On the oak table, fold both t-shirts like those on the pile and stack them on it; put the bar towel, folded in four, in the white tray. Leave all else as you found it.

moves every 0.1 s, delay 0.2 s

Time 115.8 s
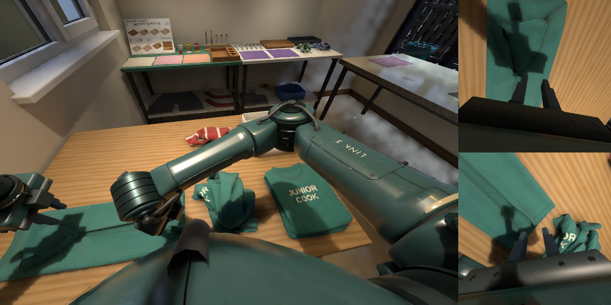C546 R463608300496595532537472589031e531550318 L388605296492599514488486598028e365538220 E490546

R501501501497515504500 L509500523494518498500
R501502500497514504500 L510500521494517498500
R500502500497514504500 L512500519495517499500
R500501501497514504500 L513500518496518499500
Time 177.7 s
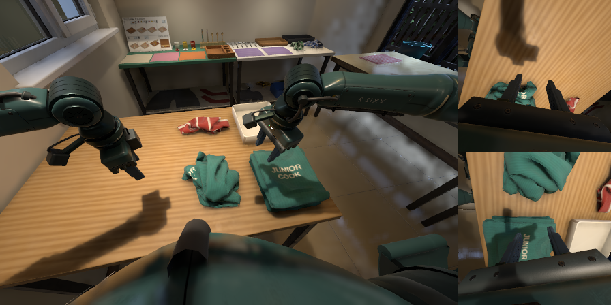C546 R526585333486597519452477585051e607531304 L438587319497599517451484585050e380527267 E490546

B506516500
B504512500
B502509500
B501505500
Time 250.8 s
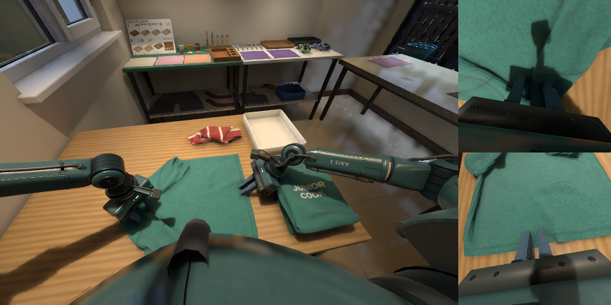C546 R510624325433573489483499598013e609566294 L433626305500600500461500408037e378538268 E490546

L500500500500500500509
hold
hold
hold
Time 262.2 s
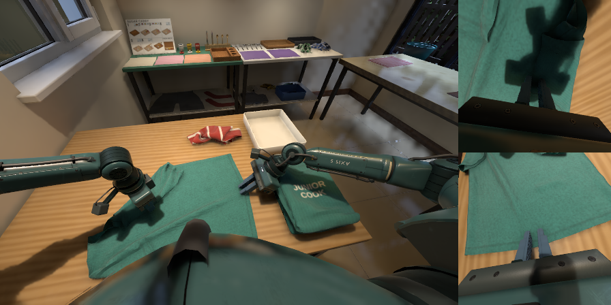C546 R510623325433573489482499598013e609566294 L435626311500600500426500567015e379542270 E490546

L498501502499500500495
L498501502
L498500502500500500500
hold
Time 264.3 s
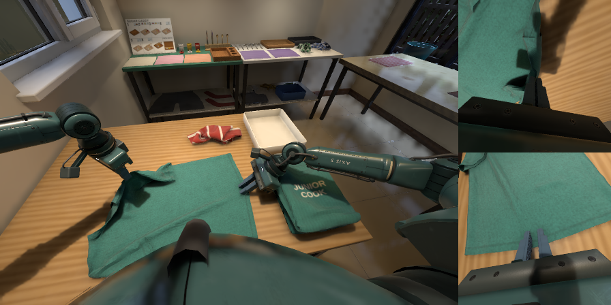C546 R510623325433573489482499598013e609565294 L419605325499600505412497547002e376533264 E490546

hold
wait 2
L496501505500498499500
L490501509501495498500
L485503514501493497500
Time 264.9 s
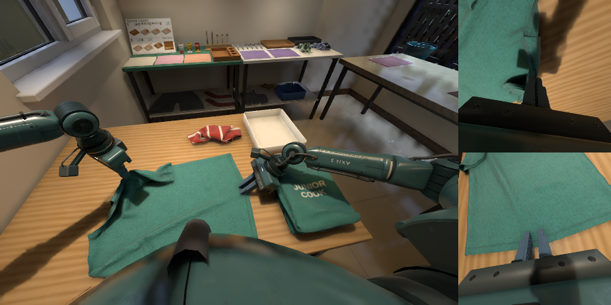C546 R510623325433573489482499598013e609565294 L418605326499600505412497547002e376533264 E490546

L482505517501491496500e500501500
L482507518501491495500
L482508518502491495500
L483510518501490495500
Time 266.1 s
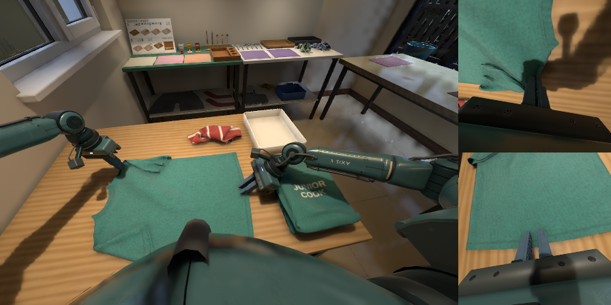C546 R510623325433573489482499598013e609565294 L399619346518598510402517511002e379543269 E490546

L500502502
hold
hold
hold
hold
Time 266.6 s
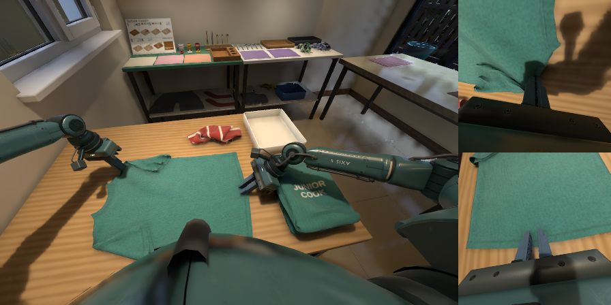C546 R510623325433573489482499598013e609565294 L398622347519598510402518510002e380545271 E490546

hold
R502505499 L500500500500500500510
R502504500 L500501500500500500516
R501502500
R501500500 L500502500500499500510
R501499499
R501499500 L500502500500500500500
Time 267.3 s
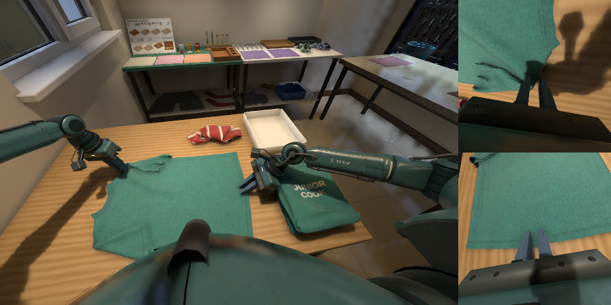C546 R510623325433574488482500598013e609565294 L398622347519598510402518510018e380545270 E490546

hold
hold
R500499500
hold
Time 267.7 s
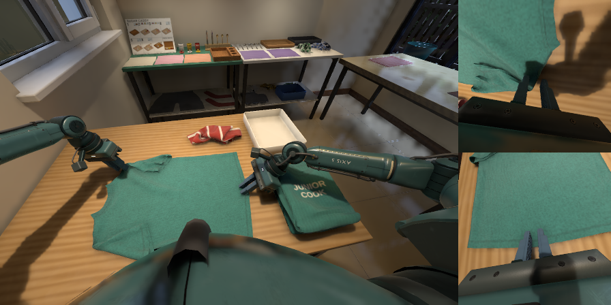C546 R511623325434574488482500598013e609565294 L398623347519598510402518509024e380545270 E490546

hold
hold
R499492505501500496503 L498489500500503501503e499491499
R498485511501500493507 L496478500501506503507
R497482516502500490500 L495475500501510504500
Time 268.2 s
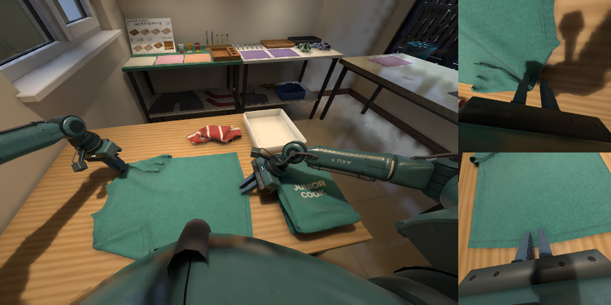C546 R511622325434574488482500598013e609565294 L398623347519598510402518509024e380545270 E490546

R498483519502501488500 L497479499501513504500
R497487519502501490500 L501484500501514504500
R497493518502501492503 L505491499500515504500
R497496517502501492500 L509494500500516503500
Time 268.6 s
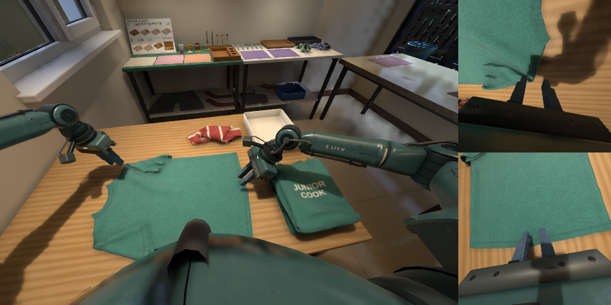C546 R510616331445583491483500599020e605561300 L397613347516598509404513523031e379541269 E490546

R497497517502501492500 L511496500500516503500
R497497516501501492500 L513497500500515503500
R498497516501501493500 L515497500500515503503
R498498516502501493500 L516497500500515503500e505495507
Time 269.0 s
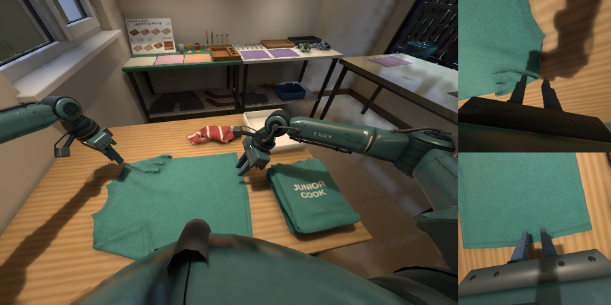C546 R508613339456589494484499599023e598558307 L400610346512599506411508546031e380539271 E490546

R498499515502501492504 L516498500500515504500e506494508
R498499515502501492500 L517499500500515504500
R498499514502501493500 L516499500500515503500
R498500514502501493500 L515499500500515503500
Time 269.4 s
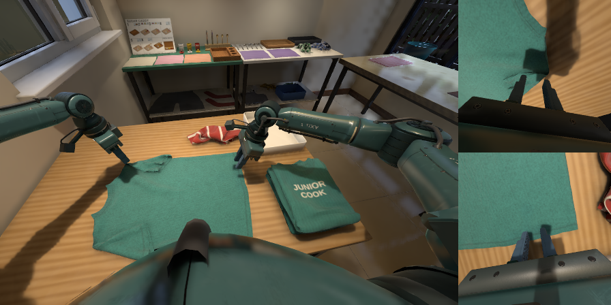C546 R507612346466594497486498599024e591556312 L407609347508600504424504565034e382537274 E490546

R497501515502501493500 L515500500500516502500
R498501515502501493500 L514502500500516502500
R498502515502501494500 L514503499500515502500
R498503514502501494500 L514503499500515501500
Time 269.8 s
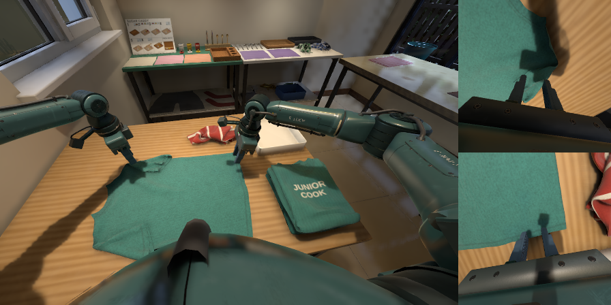C546 R506612353477597500487497599027e584554315 L414608347505600502441501581034e385537277 E490546

R498504514502501494500 L514504500500515501500
R497504514503501494500 L514506500499515501500e508498509
R497505514503501494503 L515507499499516502503e508498509
R498506513502501494500 L514507500500516502500
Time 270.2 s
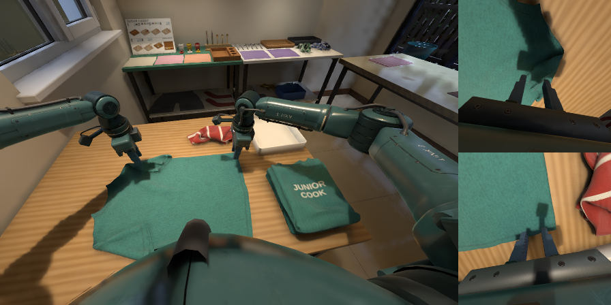C546 R506613359486599502488496599027e576553318 L420610346503600501462500592034e387538280 E490546

R498506512502501494500 L514508500500515501500
R498505510502501495500 L512507500500512501500
R499504508501501496500 L509505499500508501500
L504503499500504500500
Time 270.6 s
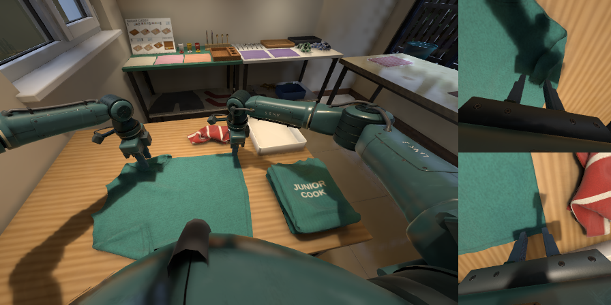C546 R504615365495600506489494599030e569552320 L426613346501600500485500599037e391538283 E490546

L501501500
hold
hold
R501504500 L499503500
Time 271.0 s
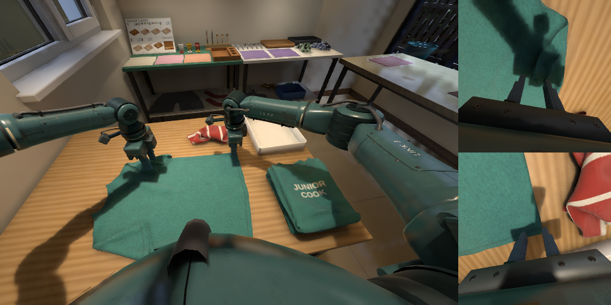C546 R504616367499600507490493599030e565552321 L428614346500600500493500600037e392539284 E490546

R501507499 L498508500
R502511499 L498513500
R502513499 L498516500
R501514500 L498518499
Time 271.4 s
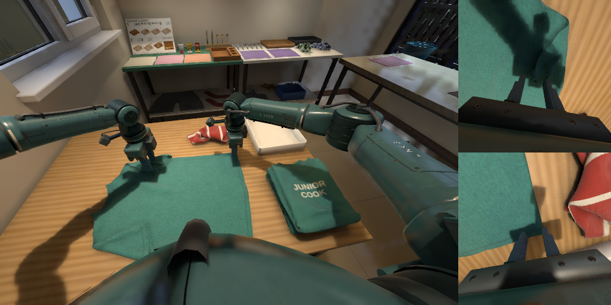C546 R505618367499600507490493599030e566553320 L428616346500600500493500600037e392540284 E490546

R500513500 L499517500
R500511500 L500514500
R501508500500500500497 L500509500
L500505500
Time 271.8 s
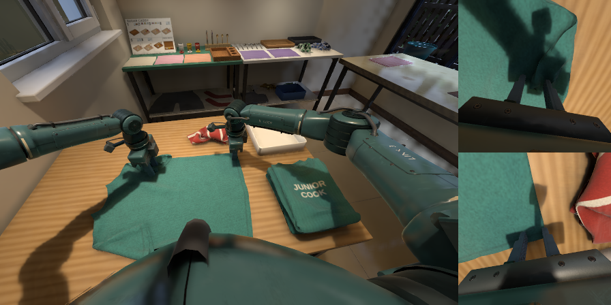C546 R505624367499600507490493599030e565556320 L428624346500600500493500600037e393543284 E490546

hold
L500501500500500500497
L500500500500500500496
hold
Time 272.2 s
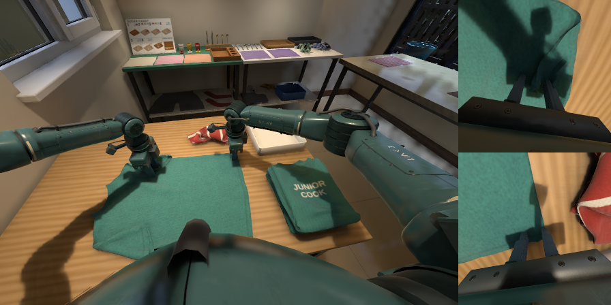C546 R505625367498600506490493599028e565556320 L427626346500600500493500600035e393545285 E490546

R500505500501499500503 L500501501500500500503
hold
hold
R501506499500500500497 L500500500
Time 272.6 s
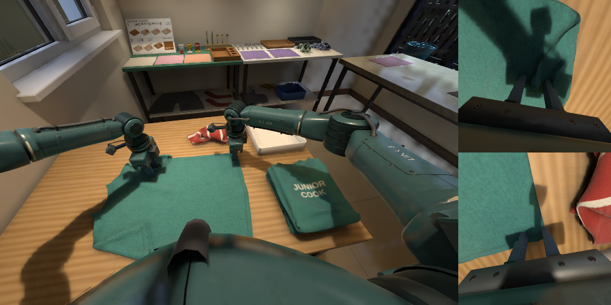C546 R505624367498600507489493599030e565556320 L427626346500600500493500600036e393545285 E490546

hold
hold
hold
R501506499500500499497 L500501502499500500495
R501506498500500499494 L500501503499500500490
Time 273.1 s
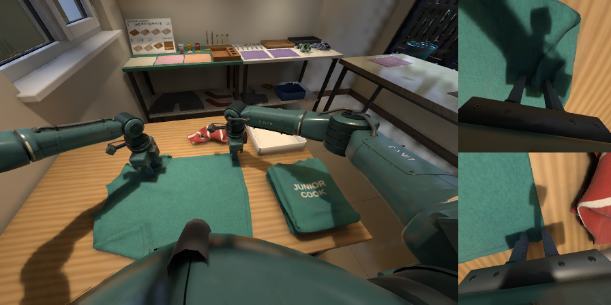C546 R505624367498600507489493599027e565556320 L427625346500600500493500600036e393545285 E490546

L500501503
R501505498501500500496 L500501503500500500494
R501505497 L500501504
R501505498500500500496 L500501504500500500495
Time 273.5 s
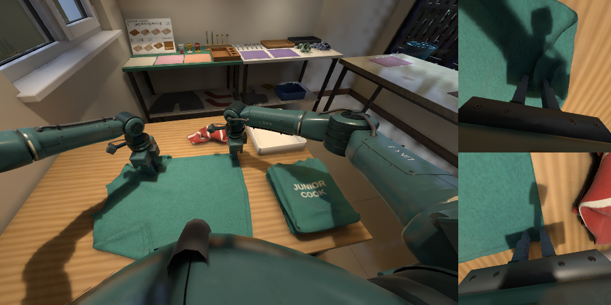C546 R505625366499600507489493599021e565556320 L427626347500600500493500600026e394545285 E490546

R501505497 L500500504
R501505497500500500493 L500500503500500500493
R501505496500500500493 L500501503500500500493
R501505498 L499501504500500500495
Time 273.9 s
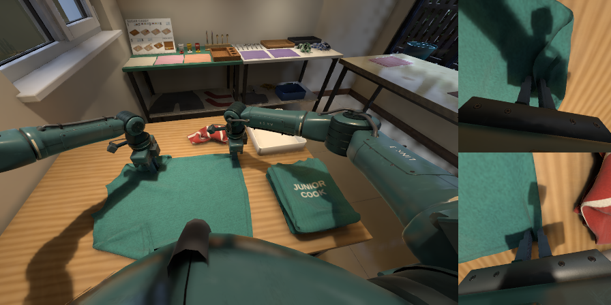C546 R505625365499600507489493599013e566556320 L427626348500600500493500600015e395545286 E490546

R501505497500500500495 L499501504
L500501503
R501505497
hold
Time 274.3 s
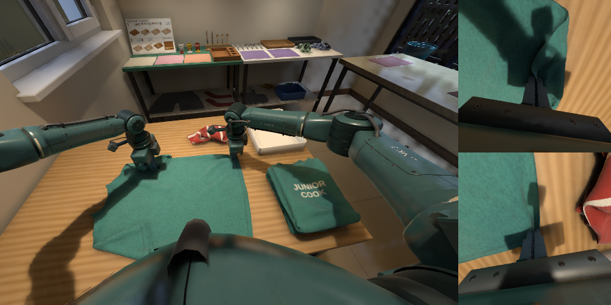C546 R505625364498600508489492599002e567556320 L427626350500600500493500600003e396546287 E490546

R501505498499500499500
L500499501
R501504499 L499494501
R501502499 L497488501501500500500e496490498
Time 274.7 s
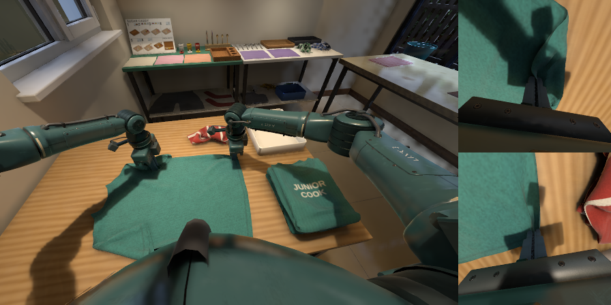C546 R505625364498600508489492599002e567556320 L427626350500600500493500600003e396546287 E490546

R501500499499500500500 L495481502502500501500
R501498499 L494476503503500501500
R500495500499501499500 L494475504
R500493500498500499500 L494475505502500500500
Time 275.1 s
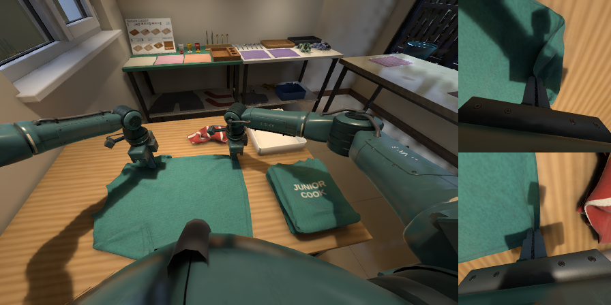C546 R505625364498600507489493599002e567556319 L426621350499600502493498600003e394542286 E490546

R499492499498500500500 L494476508504500500500
R500492498498500500500 L495477510506500501500
R500492496 L495478513506500501500
R500493495498500500500 L494478516506500501500
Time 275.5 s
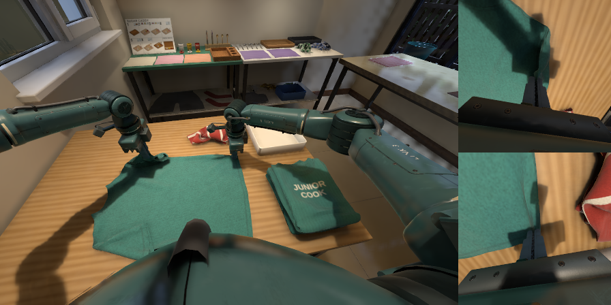C546 R505622363499600505489495599002e567555320 L423610353499600506493494600003e392538284 E490546

R501492495 L493479519506500501500e503489502
R501492494498500499500 L494481520506500501500
R501493494 L495485517505500501500
R500495496499500500500 L496490513503500501500
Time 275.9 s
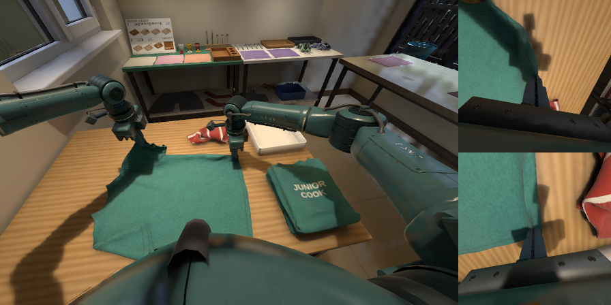C546 R505619361499600502489498599002e568554320 L421600360498599515493485599003e392534284 E490546

L498495507502500501500
R500500499499500500500
L500500500
hold
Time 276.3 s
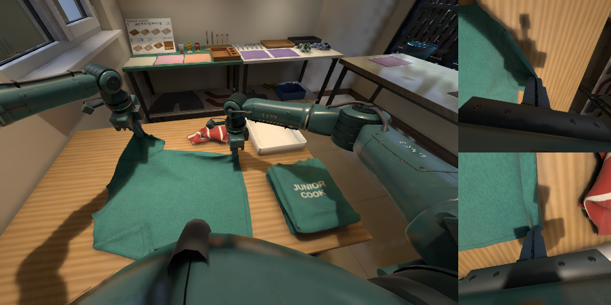C546 R506616360500600501489499599002e568553320 L419595365496598520493480598003e394532285 E490546

R500500500
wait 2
R500498498502500500500 L500496493500501500500
R501497495503500501500 L500491485499502500500
R502495491504500501500 L499486475499503500500
